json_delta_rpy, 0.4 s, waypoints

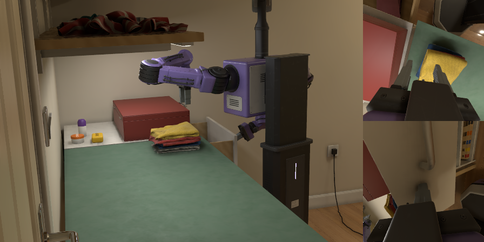R 455 -144 693, 28 85 -45, -14 -43 -89, 0. L 361 223 983, 0 0 -100, -98 17 0, 51. Base. Camera -1545 1453 1398, 82 -52 -22, -54 -84 -4

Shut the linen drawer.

{"right": {"position": {"x": 16.0, "y": 48.9, "z": 0.9}, "rotation": {"roll": 0.1, "pitch": -0.1, "yaw": 0.1}}, "left": {"position": {"x": 0.3, "y": 0.5, "z": -0.3}}}
